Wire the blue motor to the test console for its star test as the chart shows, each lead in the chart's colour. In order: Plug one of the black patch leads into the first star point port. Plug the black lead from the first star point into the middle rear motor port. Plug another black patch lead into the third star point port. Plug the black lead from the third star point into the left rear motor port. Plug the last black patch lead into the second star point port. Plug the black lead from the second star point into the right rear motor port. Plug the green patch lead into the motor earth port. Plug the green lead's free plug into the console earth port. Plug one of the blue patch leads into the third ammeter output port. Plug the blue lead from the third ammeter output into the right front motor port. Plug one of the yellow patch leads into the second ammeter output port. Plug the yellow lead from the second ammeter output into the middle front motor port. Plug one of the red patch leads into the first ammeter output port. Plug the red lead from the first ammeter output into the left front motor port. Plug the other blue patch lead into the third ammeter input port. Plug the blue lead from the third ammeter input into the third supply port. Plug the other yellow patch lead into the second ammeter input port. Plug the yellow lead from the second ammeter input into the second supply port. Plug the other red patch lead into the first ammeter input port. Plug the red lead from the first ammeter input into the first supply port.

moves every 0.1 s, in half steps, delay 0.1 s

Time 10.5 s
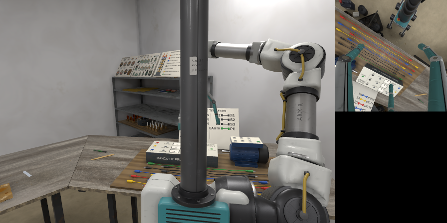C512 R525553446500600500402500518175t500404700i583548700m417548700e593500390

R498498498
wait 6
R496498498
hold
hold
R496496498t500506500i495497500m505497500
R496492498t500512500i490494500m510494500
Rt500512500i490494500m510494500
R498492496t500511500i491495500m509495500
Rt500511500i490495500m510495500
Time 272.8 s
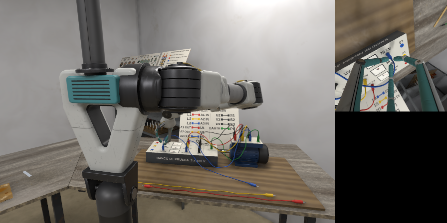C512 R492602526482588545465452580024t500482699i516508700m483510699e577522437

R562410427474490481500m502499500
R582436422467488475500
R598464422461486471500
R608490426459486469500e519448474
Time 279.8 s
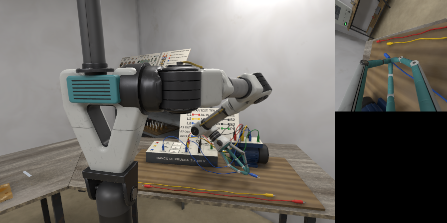C512 R590620463556563447454577543000t500495699i505501701m495501701e579518434

Rt500513495i478489490m522489490
Rt500514494i477488489m523489489
Rt500515494i475488488m524488488
R496496498t500516493i474487487m525487487
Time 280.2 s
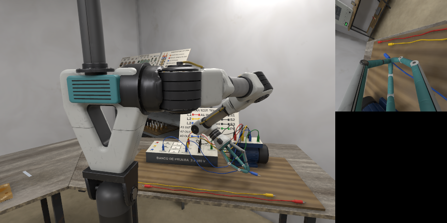C512 R590619463556563446454578543000t500495698i505501701m495501701e579518434

Rt500517493i473486486m527486486
Rt500518492i472485485m528486485
R494492500t500519492i470485484m529485484
R484468508506504500500t500520491i469484483m531484483
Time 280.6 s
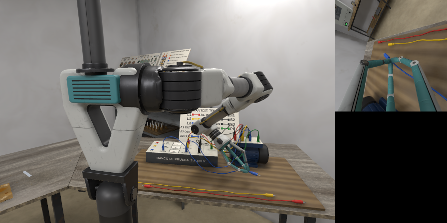C512 R590619463556563446454578543000t500496698i505501701m495501700e579518434

R468444521512508500500t500521491i468483482m532483482
R443424539522516500500i467482481m533482481
R421420554528522499500t500522490i466481480m534482480e490456514
R403424566536528501500t500523489i465481479m535481479e484458518
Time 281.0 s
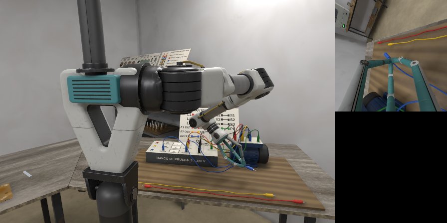C512 R583610469553568449457573553000t500496698i505502700m495502700e579513435

R394432570538530501500t500524489i463480478m536480479e477462527
R389438568540532501500t500525488i462479477m537479477
R389444564540532501500t500526488i461479476m538479476
R391448560542532501500i460478475m539478475
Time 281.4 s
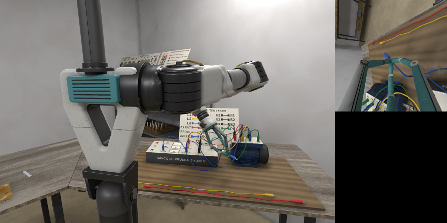C512 R566601480545578456467560573000t500497697i505502700m495502700e576507438

R393452558542532501500
R393456552542532501500e482474514
R393458550542530501500e480476516
R393460546542530503500e480472514
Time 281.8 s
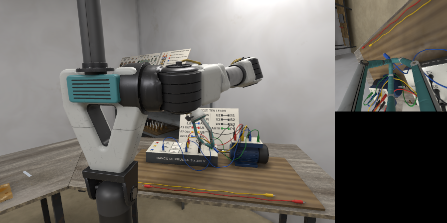C512 R549595490538587468481541589000t500497697i505502700m495502700e572503442

R395462542542530503500
R395462538542532503500
R395464536542532501500
R393466534542532501500
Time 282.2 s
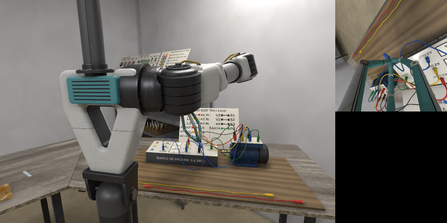C512 R531589498533593485499516599000t500497697i505502700m495502700e569500444

R393468532542532501500
R391472532542532503500
R391474530542532503500e463486527
R389476530542530503500
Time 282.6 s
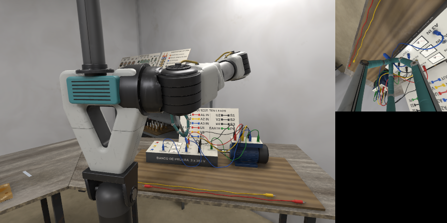C512 R514585505531595501516494599000t500497697i505502700m495502700e563498448

R387478531544530501500
R385480531542530501500
R383484531542532503500
R381486533542532503500
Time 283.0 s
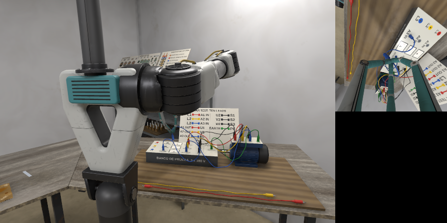C512 R499583510532594515530475592000t500497697i505502700m495502700e553497455

R379492537544532503500e411506546
R377496543544530501500e395508548
R379504551544530501500e387514547
R391522562542530501500e385530543
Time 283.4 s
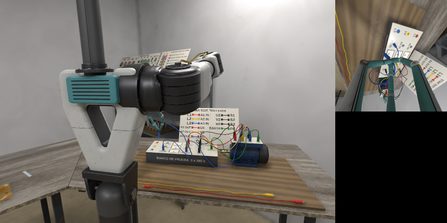C512 R480582518535589531545455578000t500497697i505502700m495502700e538498462

R414544572542530501500e393548536
R452570569536526501500e421562526
R483584558530520501500e456566515
R507582542520512502500e482558508
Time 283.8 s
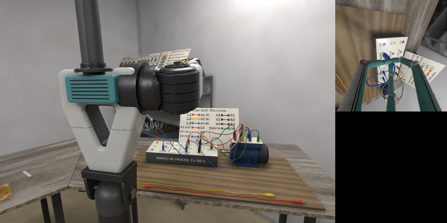C512 R470590530541581542555442560000t500497697i505502700m495502700e523506467

R515568526e496544504
R510542514
hold
hold
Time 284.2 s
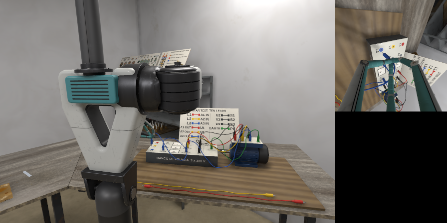C512 R472599534541580545557439555000t500497697i505502700m495502700e523511467

hold
hold
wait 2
R494504500
R490510500
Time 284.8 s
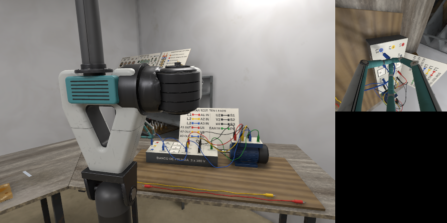C512 R473599534541580545557439555000t500497697i505502700m495502700e523511467

R490514502
R494514502
R500514502
R504514502
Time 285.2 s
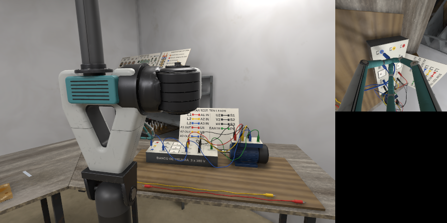C512 R472602534541580545557439555000t500497697i505502700m495502700e521513468

R506514502
R506512502
R500512498
R494512492
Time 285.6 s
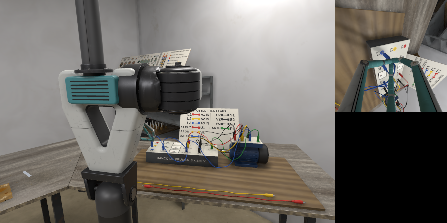C512 R473604535541580545557439555000t500497697i505502700m495502700e522515468

hold
hold
R494504496t500526488m539478476
hold
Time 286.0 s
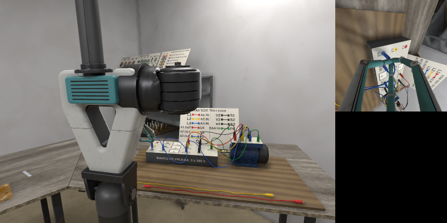C512 R472605534541579545557439555000t500497697i505502700m496502700e521515468

hold
hold
R496510494t500530485i455474470m544474470
R494520490t500533482i451472465m548472465
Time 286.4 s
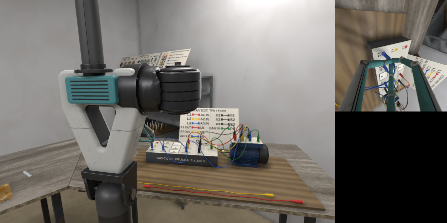C512 R472605534541579545557439555000t500498697i505502700m496503700e521515468

R494528490t500534481i450471464m549471464
R494532490
R494530494i451471464
R496532494t500527487i456473470m544474471e492514500
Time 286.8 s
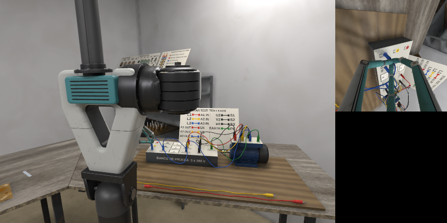C512 R471607533541579546557439555000t500500695i504504700m496504700e521518468

Rt500522490i462476476m538476476
Rt500516494i467479481m532479482
Rt500511497i474482486m525482487
Rt500506499i480485490m519486491
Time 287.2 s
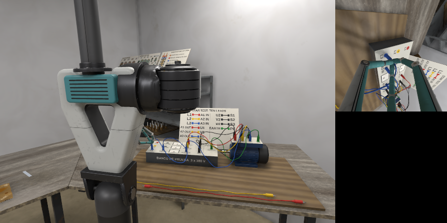C512 R471609533542579546557438554000t500501696i504506701m496506700e520518468

Rt500500501i487489494m512489494
Ri488489494m511490495
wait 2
R500506498
R502498500
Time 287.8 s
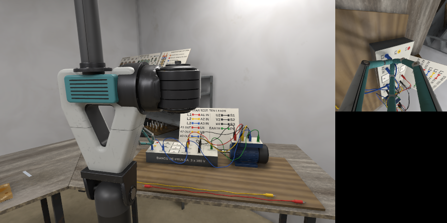C512 R471609533541579546557438554000t500499698i504507701m496507700e520518468

R502492502
R502490502t500502499i488489495
R500494500t500499500i492493496m507493497
R500500498t500493501i501499498m499499498
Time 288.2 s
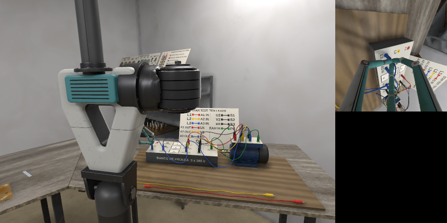C512 R472608533541579545557439555000t500497698i505504701m495504700e521517468

Rt500490501i507503499m493503499
R498500496t500497501i501501499m498501499
R490484490t500496500i505504500m495504500
R482466480t500493500i507504500m493504500
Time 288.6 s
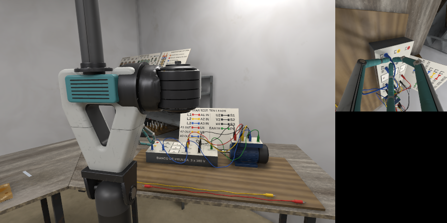C512 R472608533541580545557439555009t500489699i509505699m491505699e521517468

R467440467498502502500i507504500e494464502
R459424455496504508500
R459418449494510518500
R463424447491516530500
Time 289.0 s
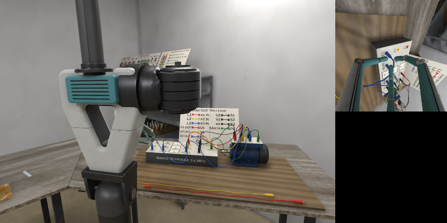C512 R467600528540581544559441555024t500482699i516509699m484509699e521511468

R471438445487522538500
R477452442485522544500
R483470436485524544500e572508480
R489484434485522544500e578516478
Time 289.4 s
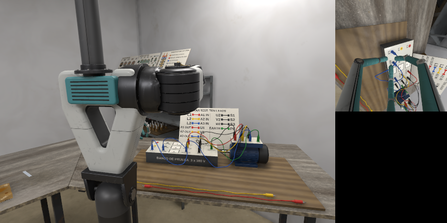C512 R462591518524591533577461551025t500482699i516509699m484509699e531510466

R497498434487524544500
R501508434487524544500
R505514436485524544500
R507518438485522544500
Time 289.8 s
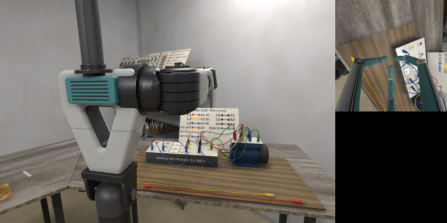C512 R460591508507596526588482543025t500482699i516509699m484509699e544515461

R507522440485522544500
R509524440485522544500
R511524440485524544500
R513526440487522544500e596556422
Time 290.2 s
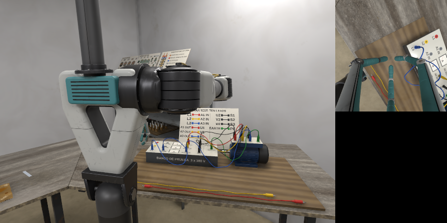C512 R461595499486597519594507532025t500482699i516509699m484509699e558524452

R513526440487522546500e592558414
R515528440487522546500
R513532438485524546500
R513534440485522544500
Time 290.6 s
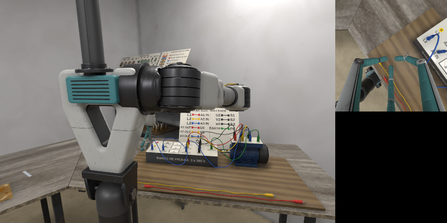C512 R462600488462591514592535517025t500482699i516509699m484509699e572534439

R513538440485522544500
R513542442487522544500
R511550442487524544500
R509556444487524544500
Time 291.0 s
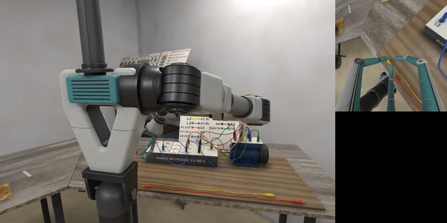C512 R463606479443581513582557503025t500482699i516509699m484509699e582544422

R507566450487522544500
R503574456487522542500
R499580466489518534500e514538424
R493582474493512524500e503534450
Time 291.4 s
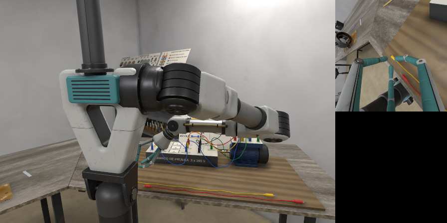C512 R463616472428567516566574489025t500482699i516509699m484509699e587552406

R490572484496506514500e495528474
R488558492e492524488
R490538496e494516496
Re498506498
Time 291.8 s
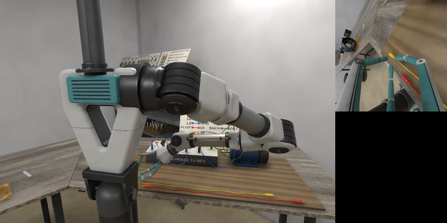C512 R462625470424563517561578486025t500482699i516509699m484509699e585556403

hold
hold
hold
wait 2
R484504502500498500500t500504500i496498500m504498500
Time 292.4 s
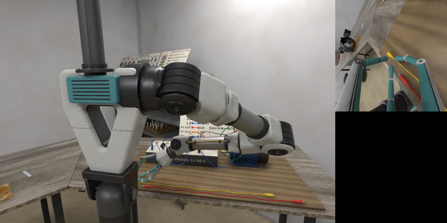C512 R461627470424563517561578486025t500482699i516509699m484509699e585557403

R474512507500496500500t500505499i493496498m506497498
R468522509t500501500i499499500m501500500
R474526509500496498500t500502500i497499500m502499500
R482526504t500509497i489494496m511494496
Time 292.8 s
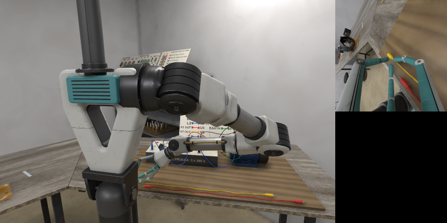C512 R457630472424563515562578487014t500486699i511507699m488507699e582559406

R490524502t500501500i498499500m501499500
R496524500i504502502m497502502
R496520498t500495502
R498514498
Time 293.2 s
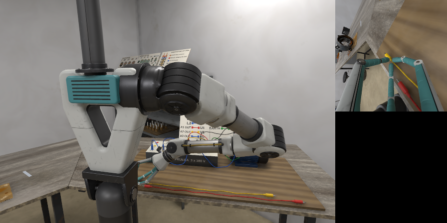C512 R457634472424563515562578488014t500486699i511506699m488506699e581561407

hold
Rm499502500
Rt500502500i498500500m502501500
Rt500504500i496499500m504500500
Rm504500501
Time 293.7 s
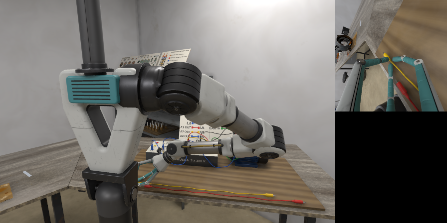C512 R457634472424563515562578488012t500487699i510504699m489505699e581562407

Rt500504500i496499500m503500501
Rt500504501i496499501m504500501
Rt500504500i496499500m504499500
Rt500505500i495499500m505499500
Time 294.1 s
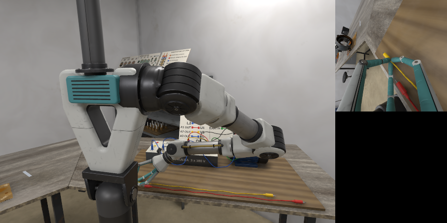C512 R457634472424563515562578488003t500492700i507502700m492502700e581562407

Rt500506500i494498500m506498500
Rt500506499
Rt500508499i492497499m508498499
Rt500508497i491497496m509497496
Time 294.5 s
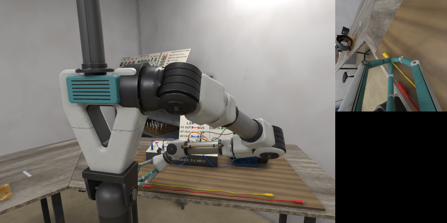C512 R457634472424563515562578488000t500494701i506502702m493502701e581562407

Rt500516493i481491491m519491491
Rt500524489i471485485m528485485
Rm529485486
Rt500518493i480489490m522489490
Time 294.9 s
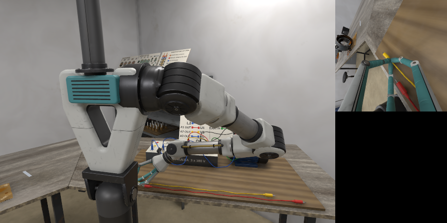C512 R457634472424563515562578488000t500495701i504502701m494502701e581562407

R498494498t500512496i487493495m515493495
R498486498i488493495m514493495
R498470498
R496450500t500512496i486492494m515492494
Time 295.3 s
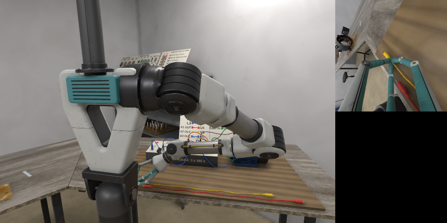C512 R457633472424563515562578488000t500496700i505503701m494503701e581561407

R496426500t500513495i484491493m516491493e520464504
R496412500t500514495i483490492m518490492
R498428498t500515494i481489491m519489491
R498456498t500516493i480488490m520488490
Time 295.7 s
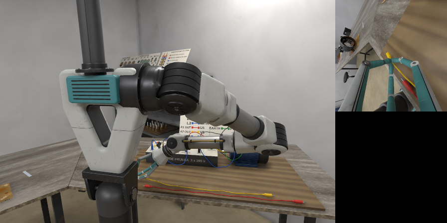C512 R457623472424563515562577488000t500497700i505503701m494503701e583556407

Rt500517493i479487490m522488490
Ri477486489m523487489
Rt500519492i476486488m524486488
R496498498t500520491i475485487m526485487
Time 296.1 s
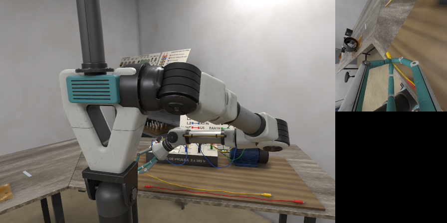C512 R457619472424563515562577488000t500497700i505503701m494503701e584556408

Rt500521491i474484486m527484486
Rt500522490i472483485m528484485
Rt500523490i471483484m529483484
R496500498t500523489i470482483m530482483
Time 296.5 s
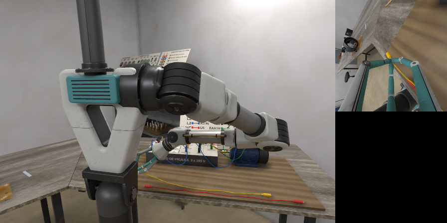C512 R457619472424563515562578488000t500497700i504503701m495504701e584556408

hold
Rm530482484
hold
hold
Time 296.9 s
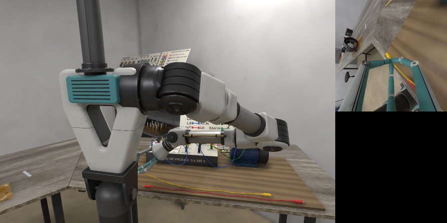C512 R457619472424563515562578488000t500497700i504503701m495503701e584556408

R502472508506492496500t500529486i464478478m537478478
R508448520512486492500t500530485i462478477m538478477
R517428538518476486500i461477476m539477476
R523426552524470481500t500531484i460476475m540476475
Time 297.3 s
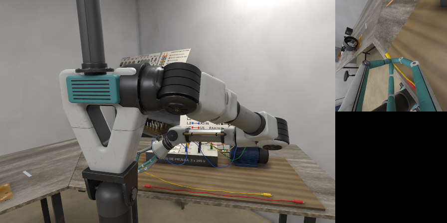C512 R458615474425564514564576493000t500498699i504503701m495504701e585552411

R529430561526464477500t500531484i460476474
R533438565527462475500
R533444563527462475500
R533448563529462475500e493438548
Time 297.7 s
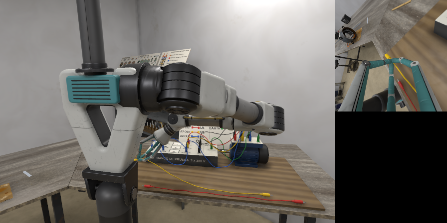C512 R463606483430571510572568516000t500498699i504504701m495504701e584542420

R533450561530462477500
R533454561530462477500
R533458559529462475500
R533460557529464475500
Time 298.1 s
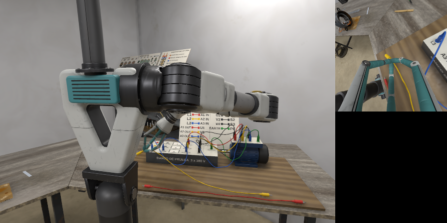C512 R469599493438578508573554541000t500498699i504504701m495504701e582533427

R531460553529464475500
R531462551527464475500
R531462549529462475500
R529464549529462475500
